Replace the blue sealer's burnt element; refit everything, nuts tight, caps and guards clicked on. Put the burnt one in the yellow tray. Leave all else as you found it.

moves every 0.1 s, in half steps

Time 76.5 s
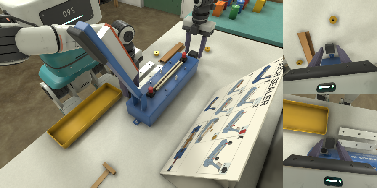C548 R479638374500600500561500579058e421548331 L554638429500600500579500439058e522559497

R506436494500514500500 L492446491500500500477
R514432487500536500500 L480446475e500474484
R521440482500558500477 L467448456e501466470
R527452481500574500500 L457444441
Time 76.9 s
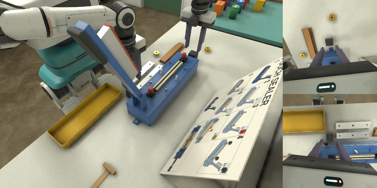C548 R481624372500600500575500566058e418541334 L551626426500600500579500439049e522554494

R529464477500582500500 L452444434
R529472477500584500500 L451448433
R532478477500584500500 L458462444
R535482474500582500500e515486527 L471478463
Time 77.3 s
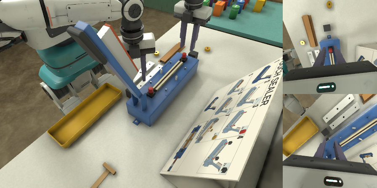C548 R489616366500600500600500501035e420537338 L540614410501600500579500439035e522548483

R539484472500580500500 L482492479499500502500
R543486469498578499500
R537492471498564499500
R526496478500542500500
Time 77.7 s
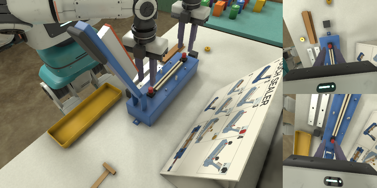C548 R497613360500600500585500447035e425537343 L538613407500600500579500439035e522547481

R517498487500522500500
R506500494498508499500 L501500498
hold
hold
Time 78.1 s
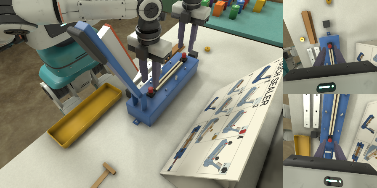C548 R499613358500600500579500438035e426538345 L538613407500600500579500439035e523547481

hold
R503510499 L499512502
R503524499 L499524502e501502503
R500536500 L500534500
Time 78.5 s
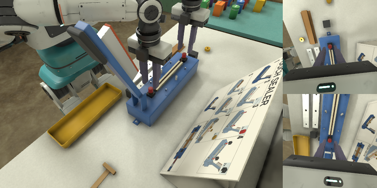C548 R500614358500600500579500439035e426539344 L538614407500600500579500439035e523548481

R500538500 L498536499
R500532500 L500532500
R500522500 L500522500
hold
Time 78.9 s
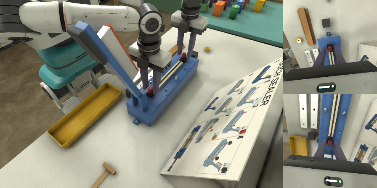C548 R500622358500600500579500439035e427542343 L538622407500600500579500439035e523550481

R500502500 L500502500
hold
R500500500500500500465 L500500500500500500465
hold
hold
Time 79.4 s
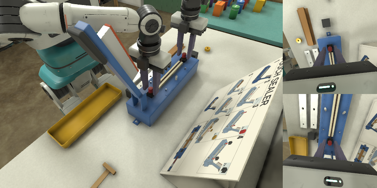C548 R500622358500600500579500439030e427542343 L538622407500600500579500439035e524550481

hold
hold
hold
R500496500 L499496502
R500490500 L499490502
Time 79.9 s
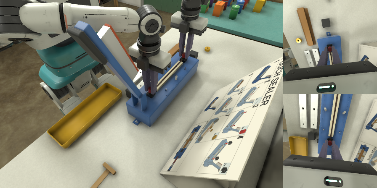C548 R500622358500600500579500439016e427542343 L538622407500600500579500439017e524550481

R500480500 L499480502
R500472500 L499472502
R500462500 L499462502
R500472500 L500466500
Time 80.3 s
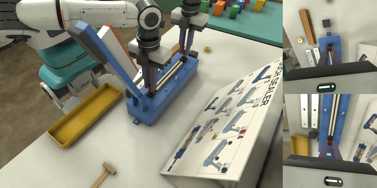C548 R499617358500600500579499439016e427540343 L538617408500600500579500439017e523549481

R502486501502500501500 L501484498
R500494500
hold
L500500500
